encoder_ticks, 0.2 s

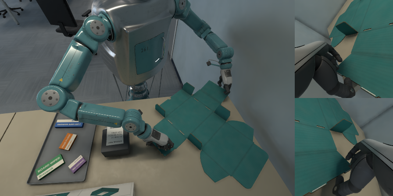R joints 44 61 -61 109 43 -40 16, 495 -261 820, 14 -5 -99, 82 57 8, 30, tips 14 15 107, 16 78 107, 6 43 74. L joints 24 53 -31 106 49 -49 -4, 499 285 821, 14 5 -99, -81 57 -9, 30, tips 14 -15 107, 16 -78 108, 6 -43 74. Torso joints 299. Base. Camera 622 -446 1464, -47 41 -78, 66 75 0
2551,2740,1356,3283,2540,1590,2235,30,14,15,107,16,78,107,6,43,74,2321,2651,1696,3256,2608,1494,1997,30,14,-15,107,16,-78,108,6,-43,74,299,0,0,2048

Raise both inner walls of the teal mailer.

2568,2737,1368,3317,2544,1548,2255,29,20,17,106,16,78,107,6,43,75,2339,2647,1701,3292,2597,1452,2032,29,19,-17,107,16,-78,107,6,-43,75,299,0,0,2048
